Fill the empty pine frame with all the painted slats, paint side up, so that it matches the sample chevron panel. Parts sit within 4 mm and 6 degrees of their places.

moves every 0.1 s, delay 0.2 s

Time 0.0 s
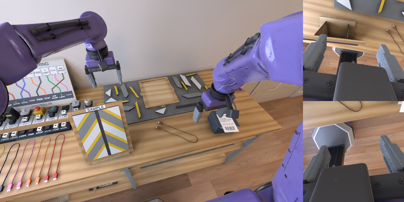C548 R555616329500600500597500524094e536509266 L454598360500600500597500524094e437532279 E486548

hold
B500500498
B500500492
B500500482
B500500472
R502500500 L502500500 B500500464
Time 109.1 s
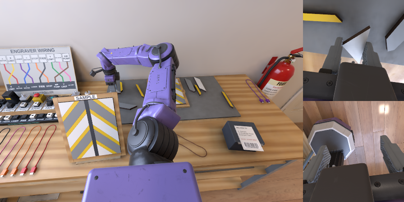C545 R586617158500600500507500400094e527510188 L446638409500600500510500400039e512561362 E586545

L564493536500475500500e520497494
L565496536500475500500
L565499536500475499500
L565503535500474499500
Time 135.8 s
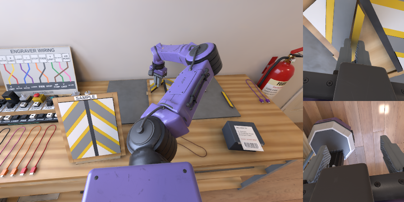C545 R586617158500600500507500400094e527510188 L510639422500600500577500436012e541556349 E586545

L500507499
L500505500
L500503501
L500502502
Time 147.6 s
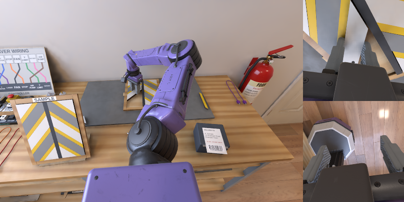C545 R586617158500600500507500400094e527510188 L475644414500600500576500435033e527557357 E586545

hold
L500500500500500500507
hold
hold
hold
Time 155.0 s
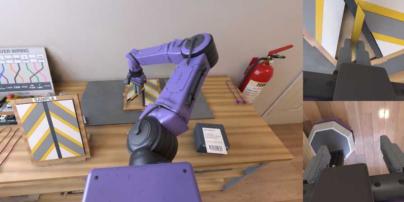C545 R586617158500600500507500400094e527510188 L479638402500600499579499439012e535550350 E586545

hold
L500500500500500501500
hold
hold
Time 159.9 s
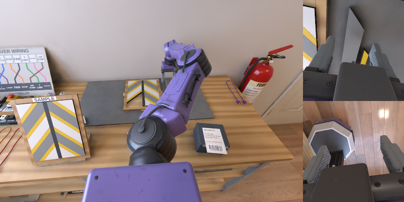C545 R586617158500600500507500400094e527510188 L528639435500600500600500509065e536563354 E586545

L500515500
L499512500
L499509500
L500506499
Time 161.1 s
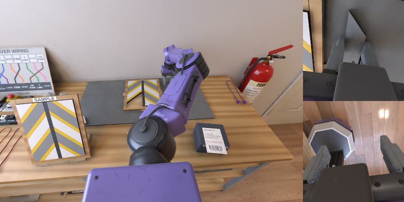C545 R586617158500600500507500400094e527510188 L528646435500600500600500509033e535566355 E586545

hold
L500496500
L500492500
L500487500
L499483499
L495482496500503500500
L488483490500506500500
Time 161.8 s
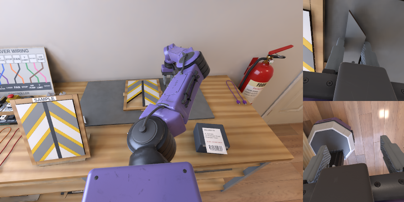C545 R586617158500600500507500400094e527510188 L528644435500600500600500509033e535565355 E586545

L475487481500512500500e510482489
L462490472500518500500e512481487
L452492465499522500500
L448491463499524500500
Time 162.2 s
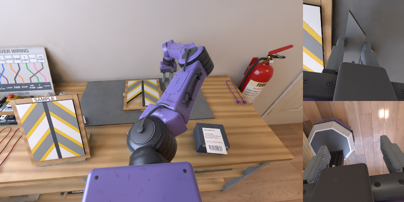C545 R586617158500600500507500400094e527510188 L524638432500600501600500503033e537560352 E586545

L447493461499525500500
L446496461500525501500e501485493
L446500460500525501500e499490496
L446503461500524501500e497494499
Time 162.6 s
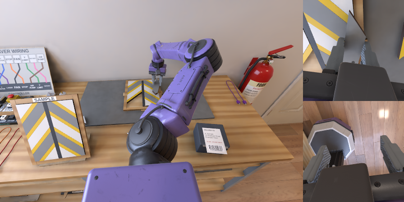C545 R586617158500600500507500400094e527510188 L507635420501600500597499475033e539552348 E586545

L449505463499523500500e493497503
L454507466499521500500
L465507474499517501500
L476507482500512501500
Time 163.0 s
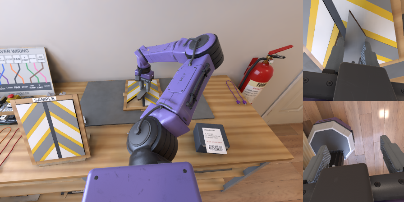C545 R586617158500600500507500400094e527510188 L488636407500600501586500448033e538549347 E586545

L488504491
hold
hold
hold
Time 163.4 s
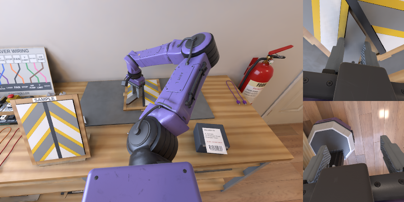C545 R586617158500600500507500400094e527510188 L478638400500600500576500435033e536549349 E586545

L500504500
L500507500499499500500
L500510500
L500509500
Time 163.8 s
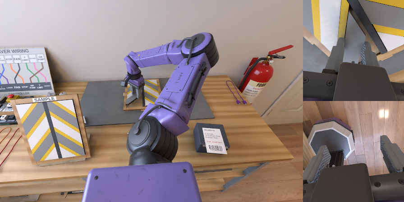C545 R586617158500600500507500400094e527510188 L478639399500600500576500435033e536549349 E586545

L500507500
L500504500501500500500
L501503502
L501502503
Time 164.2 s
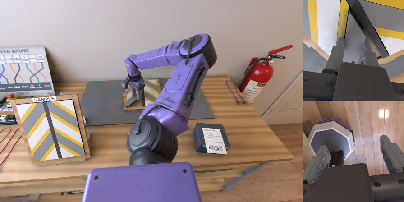C545 R586617158500600500507500400094e527510188 L478642399500600499576500435033e535550350 E586545

L501503503
L500504502
hold
hold
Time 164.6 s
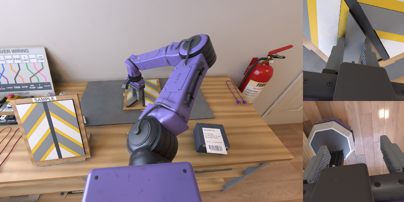C545 R586617158500600500507500400094e527510188 L479643400500600500576500435033e535551350 E586545

hold
L500500500500500500507
hold
hold
hold
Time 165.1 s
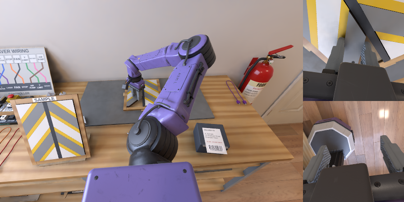C545 R586617158500600500507500400094e527510188 L479644400500600500576500435034e535551351 E586545

L500499499
L500495499
L501490500
L506486502500497500500
L515484504500494500504
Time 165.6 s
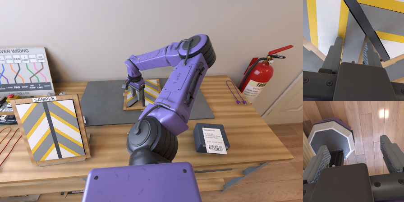C545 R586617158500600500507500400094e527510188 L479643400500600500576500435040e535551350 E586545

L532487509500488500500e515496488
L546491513500482500500e520498485
L558493517500478500500e522500484
L563493518500476500500e520500484
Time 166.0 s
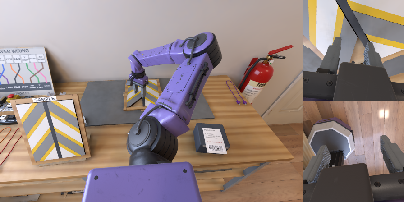C545 R586617158500600500507500400094e527510188 L485638402500600500582500443044e538549348 E586545

L565494519500475500500e518501485
L565496519500474499500e516504488
L565500519500474499500e513507492
L564503519500475499500e512510494
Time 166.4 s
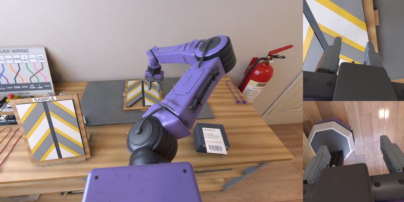C545 R586617158500600500507500400094e527510188 L507636409499600500595501468044e545549342 E586545

L561506518500476500500
L555507516500478500500
L542507512500483499500
L528506508501488499500
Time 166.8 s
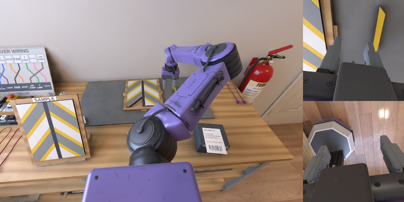C545 R586617158500600500507500400094e527510188 L529637415499600500600501498044e549552339 E586545

L514504505
hold
hold
hold
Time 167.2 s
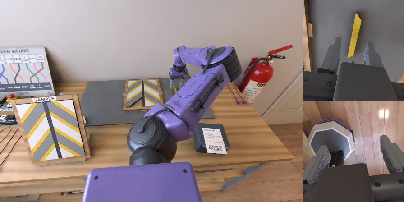C545 R586617158500600500507500400094e527510188 L539639418500600500599500512044e551555340 E586545

L500506499500500500480
L500511499
L499515499
L499513500e501509503
L500511500e502509502
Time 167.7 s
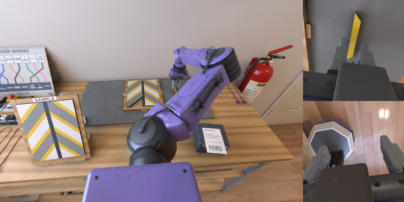C545 R586617158500600500507500400094e527510188 L539641418500600500599500512024e551556340 E586545

L500508500
hold
L500502500
hold
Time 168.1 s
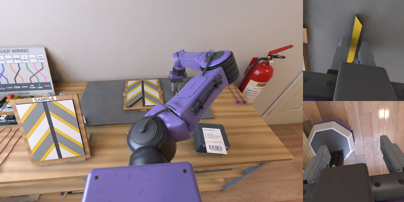C545 R586617158500600500507500400094e527510188 L539645418500600500599500512024e551559341 E586545

L500500500500500500486
L500500500
hold
L500500500500500500497
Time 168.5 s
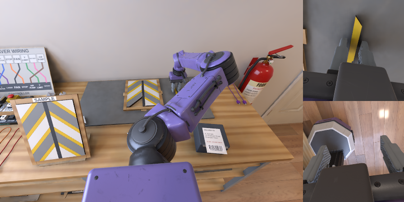C545 R586617158500600500507500400094e527510188 L539646418500600500599500512017e551559341 E586545

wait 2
L500496500500500500507
L500493500
L500487500
L499483499
L494482497500503500500
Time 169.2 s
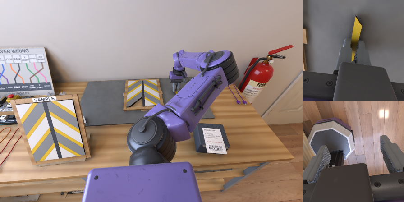C545 R586617158500600500507500400094e527510188 L539645418500600500599500512012e551558341 E586545

L485483493500506500500
L468487485499513500500e499486494
L453490478499518500500e498485494
L442492473499523500500e496484495
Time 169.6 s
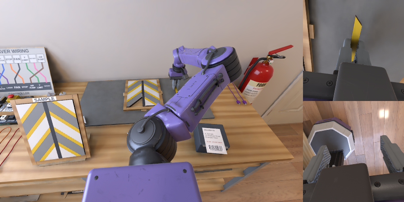C545 R586617158500600500507500400094e527510188 L537639417500600500600500509012e550554339 E586545

L436492471500524500500e493484497
L435494470500525500500e491486500
L434496469500525501500e489490504
L434500469499526501500e487492508
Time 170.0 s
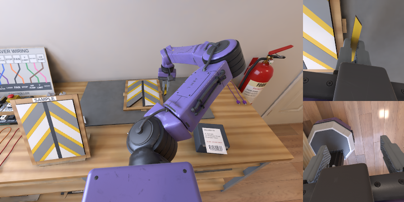C545 R586617158500600500507500400094e527510188 L519636409501600500599499484012e549549338 E586545

L434503470499526501500e485497513
L438506471500524500500e483500516
L444508474500522500500
L457507480500517501500
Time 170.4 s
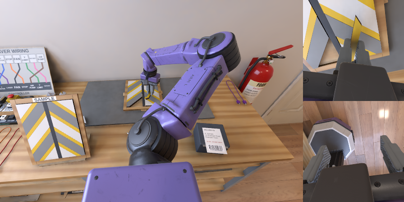C545 R586617158500600500507500400094e527510188 L496635398500600500589500455012e545545340 E586545

L471506487500512501500
L485503493
hold
L499500499
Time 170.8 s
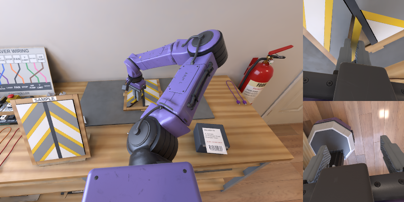C545 R586617158500600500507500400094e527510188 L480638391500600500577500436012e539546345 E586545

hold
hold
L501504500
L501508500
L501510500
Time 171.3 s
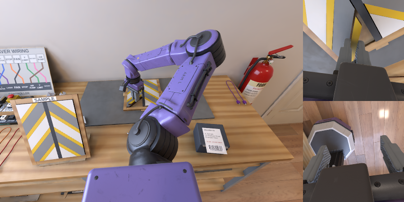C545 R586617158500600500507500400094e527510188 L478638390500600500576500435012e539546346 E586545

L500509500
L500507500
L500505500
L500503502
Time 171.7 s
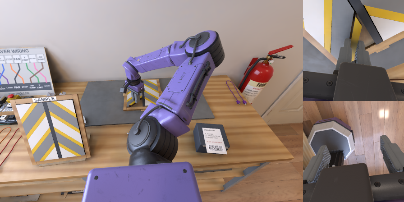C545 R586617158500600500507500400094e527510188 L478641390500600500576500435012e538547346 E586545

L500503503
L500503503
L501504501
L500503500
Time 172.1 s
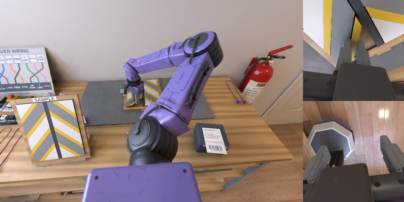C545 R586617158500600500507500400094e527510188 L478643391500600500576500435012e538548347 E586545

L500502500
hold
hold
hold
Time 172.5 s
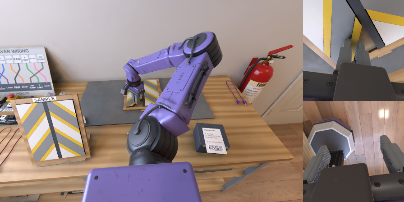C545 R586617158500600500507500400094e527510188 L478644391500600500576500435012e537548348 E586545

L500500500500500500510
L500500500500500500507
hold
hold
L500497500
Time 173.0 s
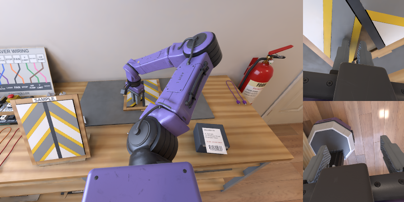C545 R586617158500600500507500400094e527510188 L478644391500600500576500435019e537548348 E586545

L500492500
L497487499500498500500
L493484499500494500500
L484487497500485500500e495500503
L473492496500474500500e489504509
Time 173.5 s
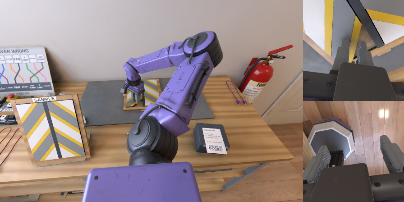C545 R586617158500600500507500400094e527510188 L478642391500600500576500435019e538547347 E586545

L463496494500465500500e482507514
L458495493499460500500e477506516
L455494488497459501500e476507516
L453493480493459504500e476509516
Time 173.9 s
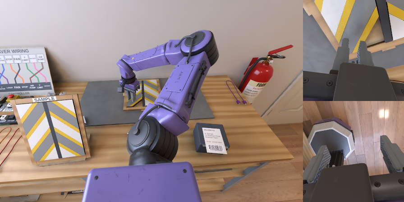C545 R586617158500600500507500400094e527510188 L470638390500600500590500457019e534548349 E586545

L451494471489458506500e477513516
L449495465486458508500e476519517
L447497460484458511500
L447498457483459514500
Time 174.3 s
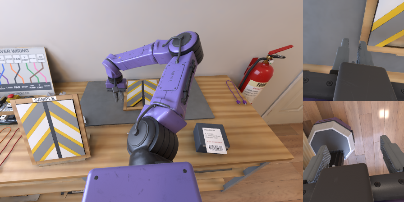C545 R586617158500600500507500400094e527510188 L454636384498600493600502506019e526551355 E586545

L447499457483460517500
L447500457483461519500
L447501458484461521500
L448503460486462523500
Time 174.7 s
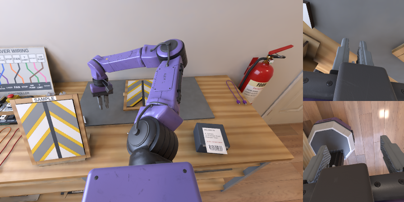C545 R586616158500600500507500400094e527510188 L436635370493595471583522551019e516559361 E586545

L450504465488465524500
L454505470490470522500
L462505478493479518500
L472505485495489511500
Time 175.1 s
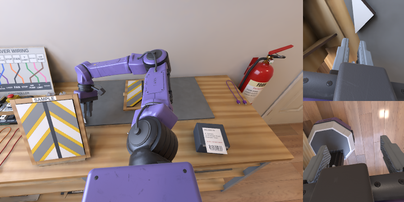C545 R586616158500600500507500400094e527510188 L417636356487585450544550575019e504569365 E586545

L484504493
L493502497
L498501499
L500500500500500500500
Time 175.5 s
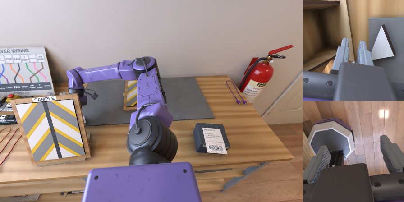C545 R586616158500600500507500400094e527510188 L406638350485579441520561577019e495575365 E586545

L500500500
L500500500
hold
L500503500
L500509500
L500514500
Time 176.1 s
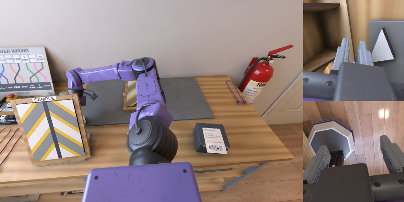C545 R586617158500600500507500400094e527510188 L406638350485579441520561576019e494576365 E586545

L500516501
L501513503
L502509506
L503504508
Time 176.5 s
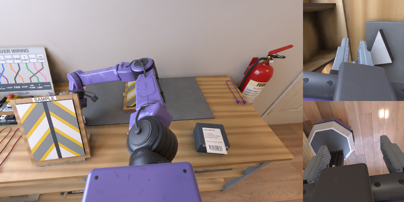C545 R586616158500600500507500400094e527510188 L406642350485579441520561576019e493577365 E586545

L503501511
L504500517
L506501525
L508501532
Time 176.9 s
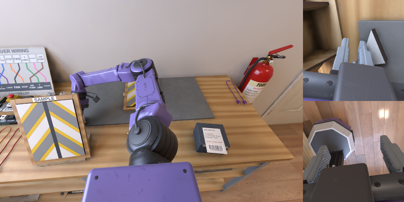C545 R586617158500600500507500400094e527510188 L406644352485579441520561576018e493577365 E586545

L509502535
L509501534
L509501532
L507501527
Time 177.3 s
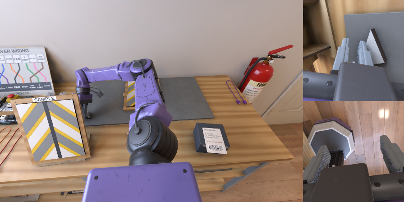C545 R586617158500600500507500400094e527510188 L409643362484579440520562576018e493577365 E586545

L505501521
L502498512502500500500
L501493505505500499500
L500488502509500498500
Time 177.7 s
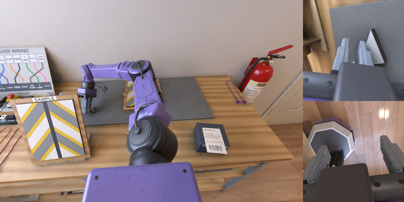C545 R586617158500600500507500400094e527510188 L411644372484579440520562576018e491579365 E586545

L501486504513500497500
L502488509519500495540
L504491515526500493540
L505495519531500492540
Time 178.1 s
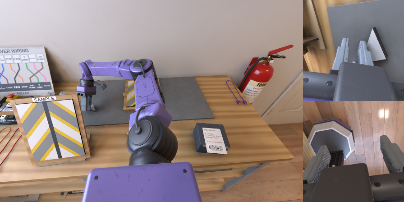C545 R586616158500600500507500400094e527510188 L412641373486584448521554581019e493577365 E586545

L506498522533500491518
L505501519530500492500
L503501515523500494500
L502502509514500497500
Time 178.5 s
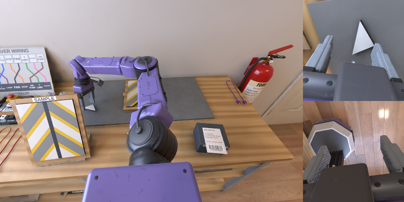C545 R586617158500600500507500400094e527510188 L414639379495598479525522594072e496574365 E586545

hold
hold
L500500500
hold
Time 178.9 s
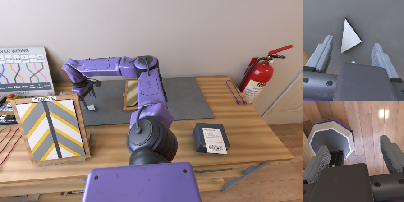C545 R586616158500600500507500400094e527510188 L415639383500600500526500597072e496574365 E586545

hold
L500506498500500500480
L500511497
L500515498
L500514499
L500511500
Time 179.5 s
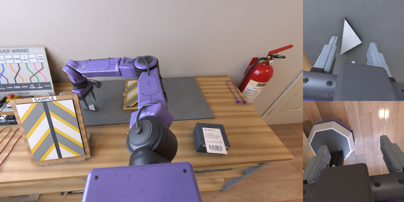C545 R586617158500600500507500400094e527510188 L414641383500600500526500597052e496574365 E586545

L500508500
hold
hold
L500501499
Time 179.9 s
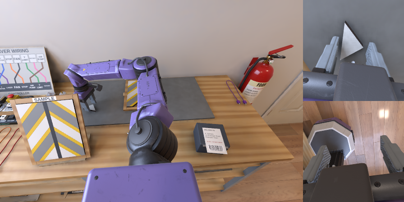C545 R586616158500600500507500400094e527510188 L414645383500600500526500597052e495575365 E586545

L500501499500500500485
hold
hold
hold
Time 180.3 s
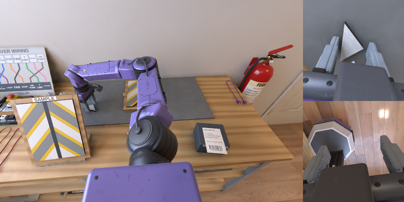C545 R586617158500600500507500400094e527510188 L415646383500600500526500597051e495575365 E586545

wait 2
L500496500
L500492500
L500486500
L501483500
L506482500500505500500
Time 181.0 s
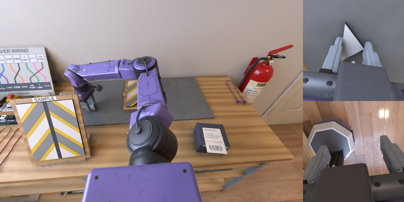C545 R586616158500600500507500400094e527510188 L415645383500600500526500597039e495575365 E586545

L513484501500511500500
L526489502500522500500e524483499
L538493502500533499500
L548494502500541499500
